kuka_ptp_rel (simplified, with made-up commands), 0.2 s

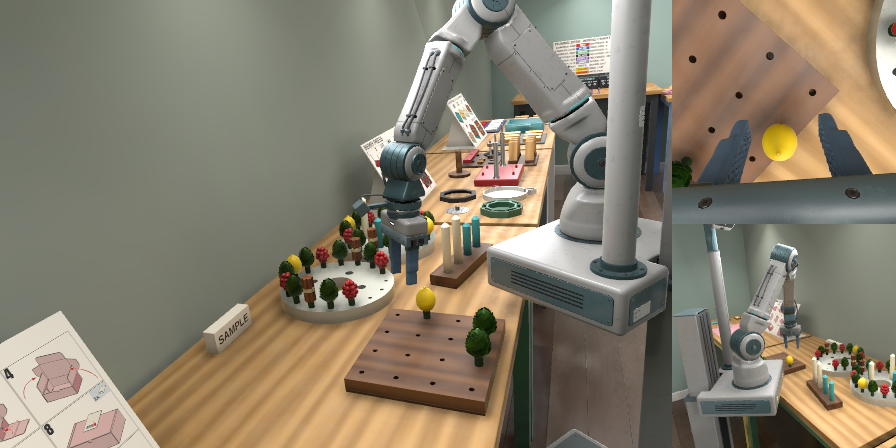R joints -38 30 39 122 -34 33 22, 202 414 138, 1 9 -100, 98 -18 0, 55. Torso joints 613. Base. Camera -548 968 559, 83 -46 -31, -52 -85 -12

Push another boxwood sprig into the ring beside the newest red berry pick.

PTP_REL {A1 -4.41, A2 -2.61, A3 0.25, A4 4.21, A5 0.18, A6 -1.61, A7 4.57}
